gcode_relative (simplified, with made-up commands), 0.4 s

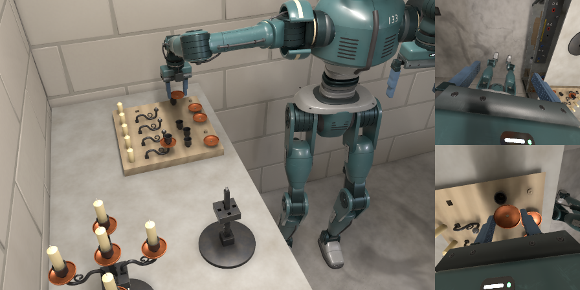R -131 -601 959, -1 -3 -100, -28 96 -3, 54. L 417 -4 1257, 0 0 -100, 0 -100 0, 110. Base. Camera 1214 -563 1780, -77 7 -63, 10 99 -2

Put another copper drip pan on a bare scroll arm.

T1 G91 G1 X32.6 Y-37.4 Z6.0 A-1.1 B0.6 C33.5 S44.3
